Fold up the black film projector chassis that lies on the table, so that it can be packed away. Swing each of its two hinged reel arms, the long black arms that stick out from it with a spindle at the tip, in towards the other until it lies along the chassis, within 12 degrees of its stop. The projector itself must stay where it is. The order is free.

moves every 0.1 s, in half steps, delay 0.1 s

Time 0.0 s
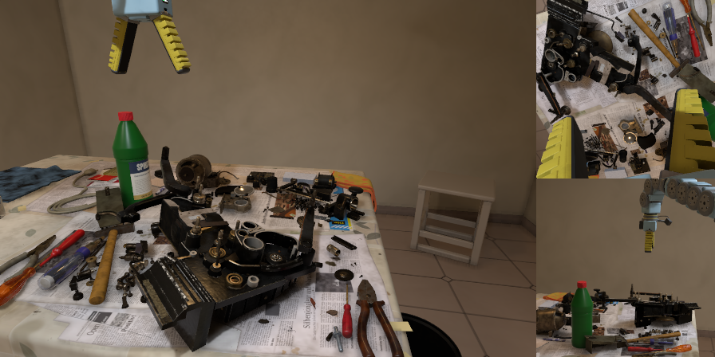C519 R447503395500600500402500521092e394435372

hold
B500498501
B500492502
B500484504
B500476506
B500468508
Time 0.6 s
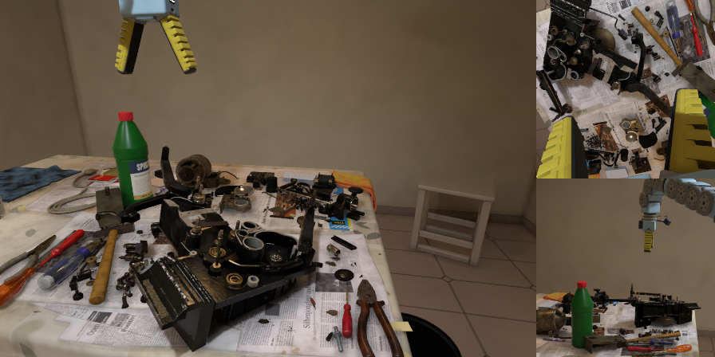C519 R450503395500600500402500520092e397435372

B500461509
B499454511
B498449512
B498444514
B498440515
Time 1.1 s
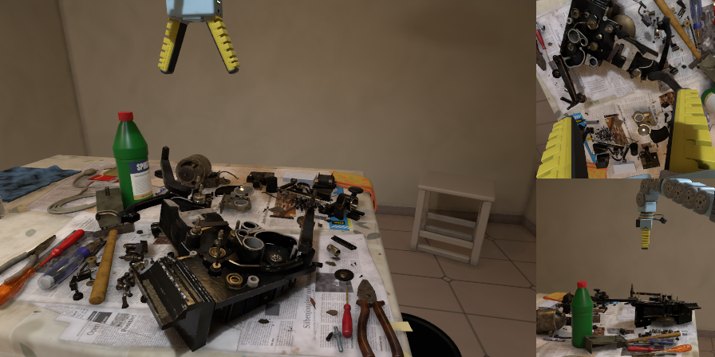C519 R470503397500600500401500516092e416435372

B497436516
B495433516
B494432517
B494431517
B493432517
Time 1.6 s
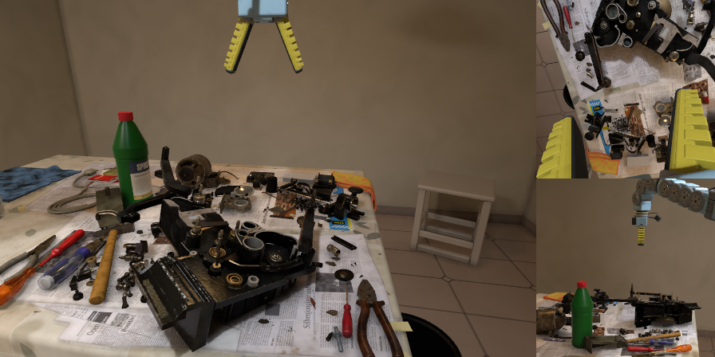C519 R499503400500600500400500509092e446435371

B492433516
B492436516
B491439515
B491442514
B491447513
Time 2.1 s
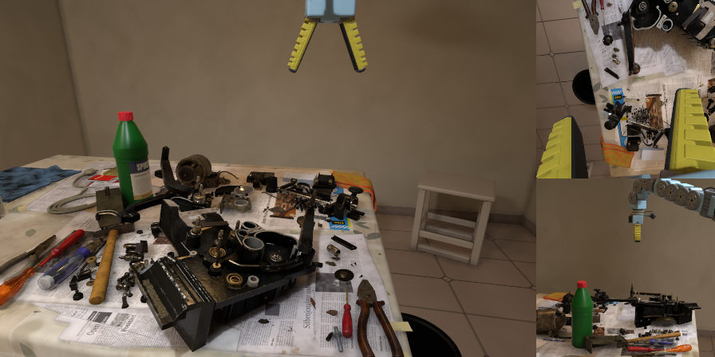C519 R524503402500600500400500504092e477435371

B491453512
B492459511
B493466509
B495473507
B496480505
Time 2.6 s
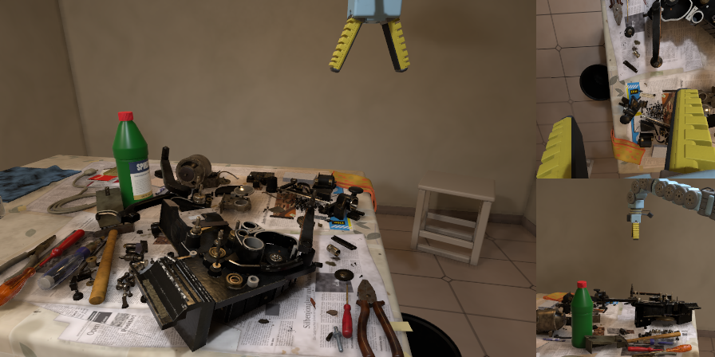C519 R545503403500600500400500499092e497435370

B497488503
B499495501
hold
hold
hold
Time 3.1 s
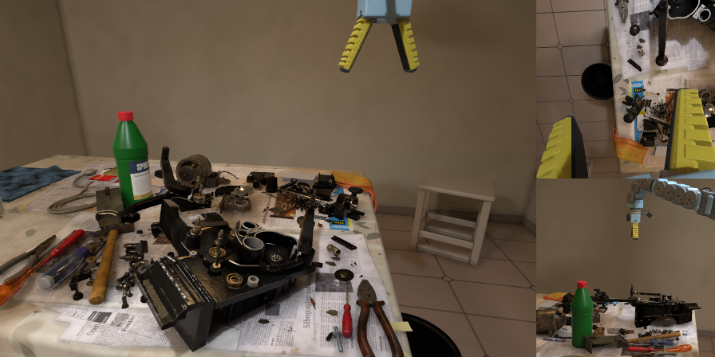C519 R548503404500600500400500498092e502435370

hold
R495522497503514505460e500528502
R489546495508530510460
R483566492511540515460
R484578490513548517460
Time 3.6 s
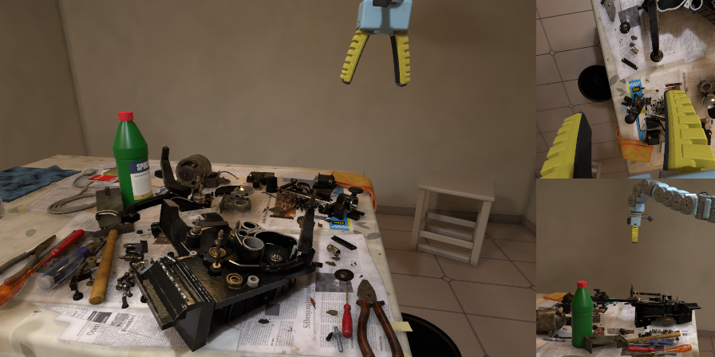C519 R546509403495600504401494513069e502442370

R483580492513550517460e495516485
R481582492513552517460
R477586495516558520500e495520474
R478590487514556520500
R484580490515552518500
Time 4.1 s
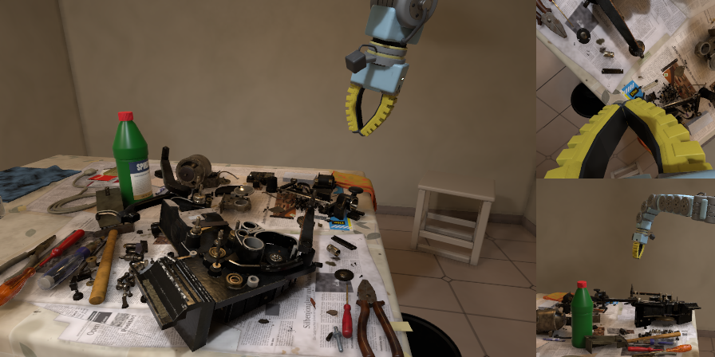C519 R541533400483596522422473557000e502453364

R483578494515552516500
R482580490513552515500
R481578492513552517500
R486570491513546515500
R489554494510536510500
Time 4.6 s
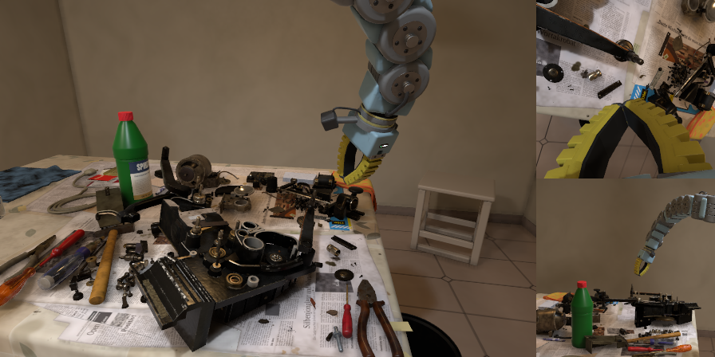C519 R537555398484589542464455581000e504462355

R492530498507520506500
R500508500
hold
R500500500500500500500
R498502500
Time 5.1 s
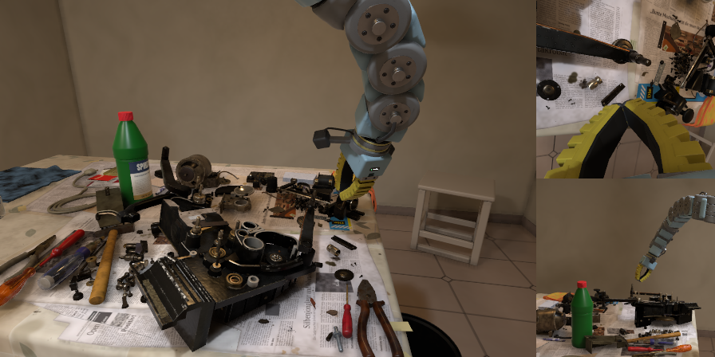C519 R536560398486587548476450583000e504466352

R491528502
R485558505
R475576503
R473578502
R472558506
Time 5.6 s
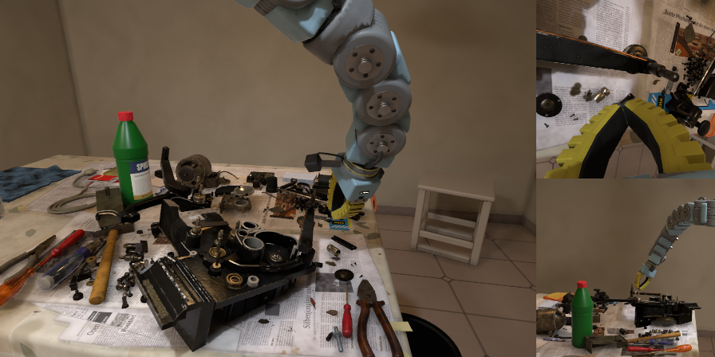C519 R532571398486587548476450583000e502476353

R472538504
R470514508500496500500
R463500510500488502500
R452492514499480506500
R437488515500472508500
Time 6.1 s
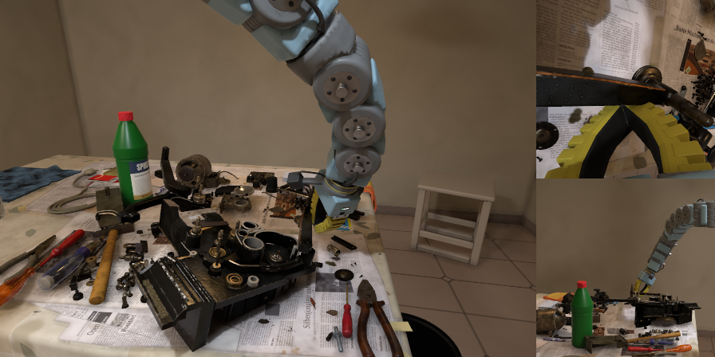C519 R523579400482587547472450582000e499481355

R432486510500466508500
R431486505498466508500
R431486497496466507500e495474521
R430486491495464505500
R435486479495464505500e486480517
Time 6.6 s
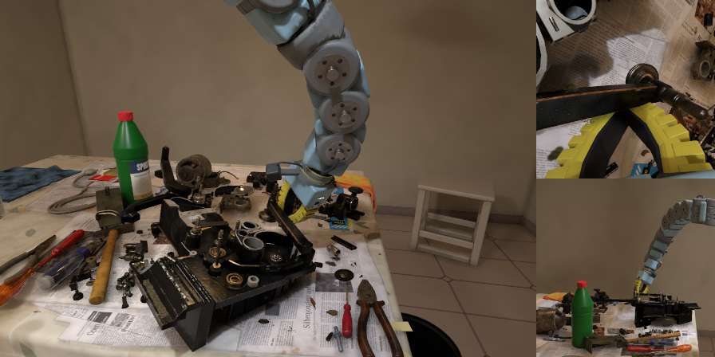C519 R506575401465586538451449571000e497476360

R436486474495466503500e470484516
R449490472496472501500e460494514
R460494475496478501500e471498510
R477498483498486502500
R491500494
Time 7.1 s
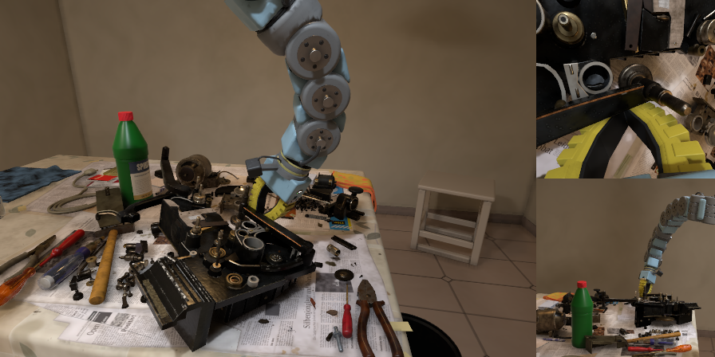C519 R492572395455586525435450557000e490471363

R497502497498498500500
hold
hold
R509496506
R520488521
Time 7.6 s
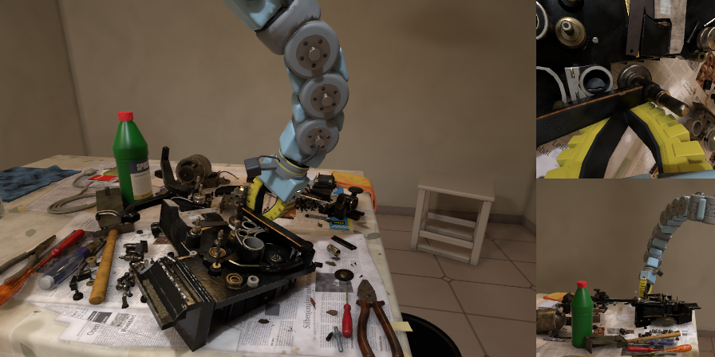C519 R492572395455586523434450556000e490471364

R527472545497500495500
R523460562494500490500
R514468550493500492500e477488538
R504490519e475506519
R500502500500500498500e479522502
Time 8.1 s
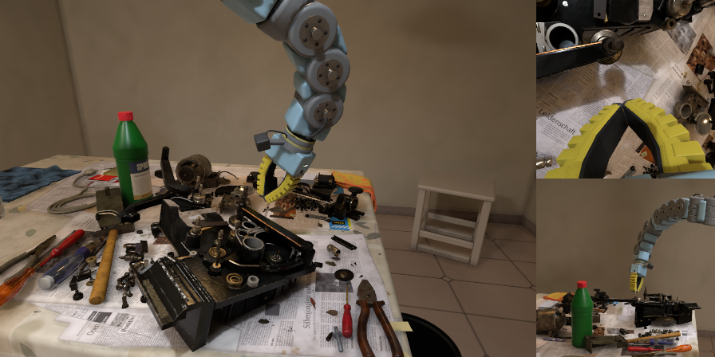C519 R497565406459589520432456558000e487469372

Re478526497
hold
Re484524499
hold
Re483532494
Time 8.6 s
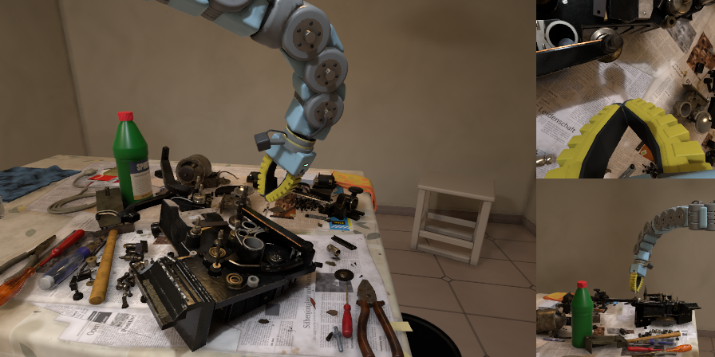C519 R497565406459589520432456558000e482474372

Re482536490
R498502498e488530489
Re494526490
Re494526489
Re495528485
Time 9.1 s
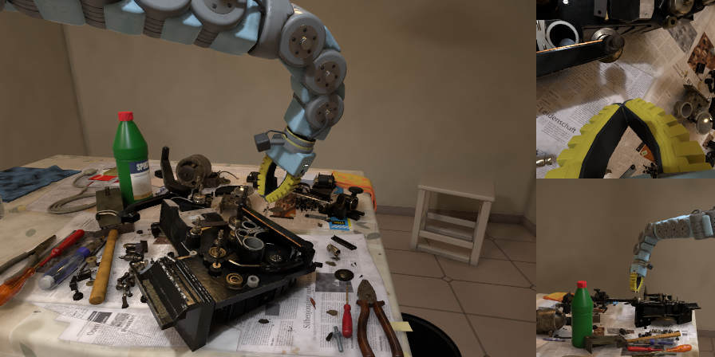C519 R497565406459589520432456558000e478482370

Re497524485
Re500524484
Re501522484
Re502522482
Re504522480
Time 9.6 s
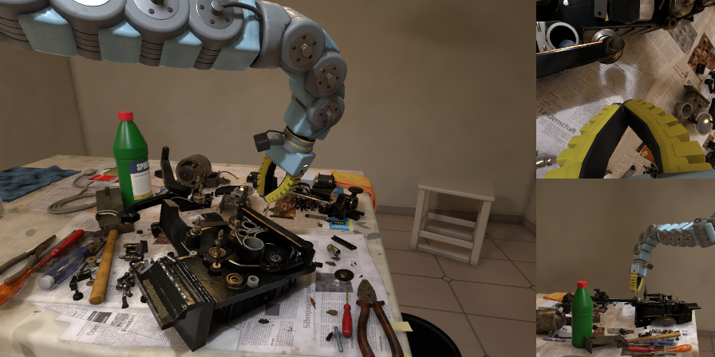C519 R497565406459589520432456558000e477489366

Re507522479
R500500500e509522479
Re508522481
Re510520482
Re510518482
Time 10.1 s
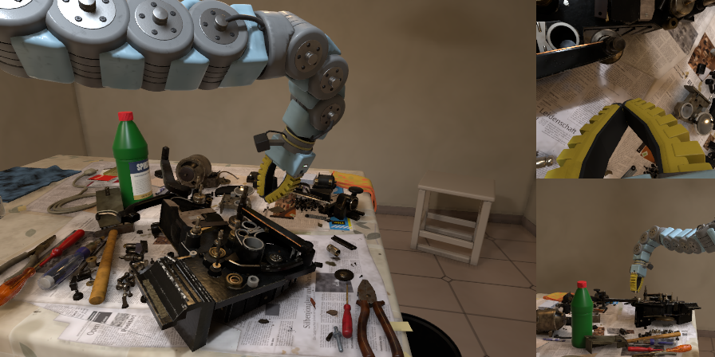C519 R497565406459589520432456558000e479495360

R498498502500500500540e508518483
R478490516500498498540e495512495
R463480531499494496540
R455476535499494496540
R458476534499494496540
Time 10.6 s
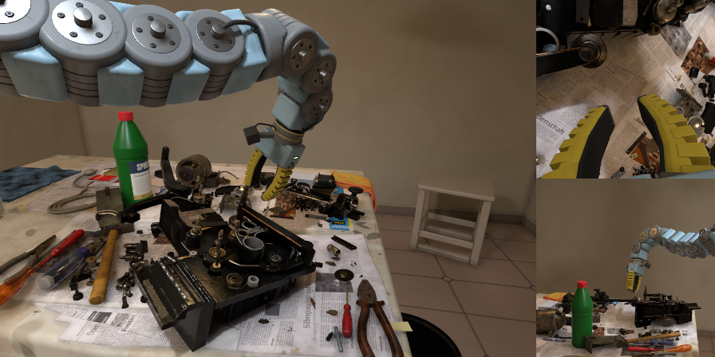C519 R491562410461590518429458557042e478498358

R457480529497494495540e481502510
R455482527
R456482525499496496500
R453480528499494496500
R433474536497490493500
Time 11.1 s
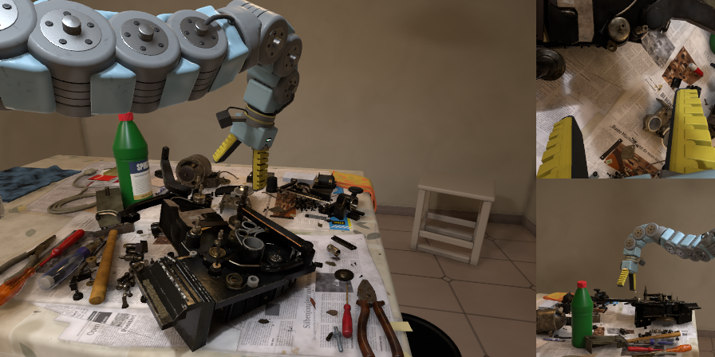C519 R479557418465593515424463554092e472498360

R415468543498490491500
R405470542496490491500
R405470539496488491500
R405470539496488491500e444482539
R409472533496490491500e438474538
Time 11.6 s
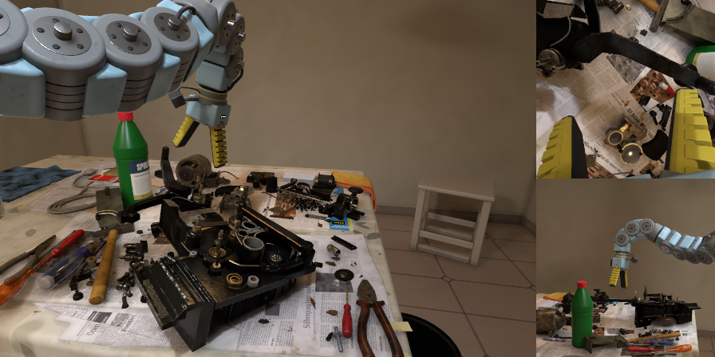C519 R457549428472596509417471548092e461496368

R420478527497492493500e444476531
R443486518497494495500e456482525
R469492510498496498500
hold
hold
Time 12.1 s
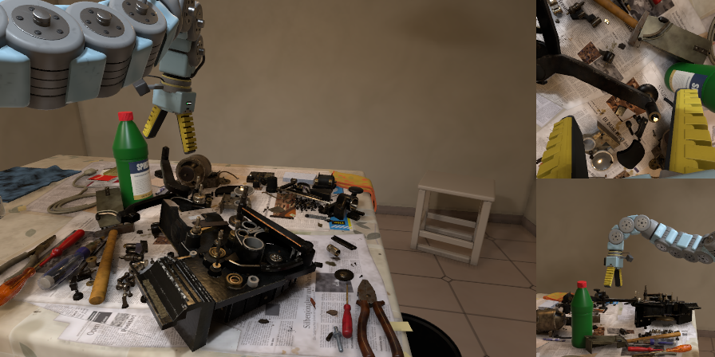C519 R439544434478597505412478542092e448490376

hold
R494536501e500530500
R485568503e493554503
R481570502500504502500
R487556503500508502489
